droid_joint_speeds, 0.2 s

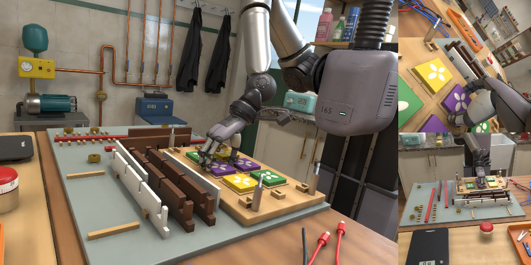R joints 141 12 27 131 52 38 -52, 438 -53 44, 0 -2 -100, 100 2 0, 52, tips 14 9 105, 17 74 105, 3 74 105, -9 34 55. Torso joints 756. Base. Camera 802 381 261, -55 -80 -25, -84 54 12

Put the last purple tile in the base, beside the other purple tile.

[0.00, -0.01, 0.00, -0.01, 0.00, 0.00, 0.00, 0.38, -0.001, -0.044, 0.003, 0.001, 0.025, 0.000, 0.004, 0.022, 0.001, 0.000, 0.000, 0.000, 0.000, 0.000, 0.000, 0.00]
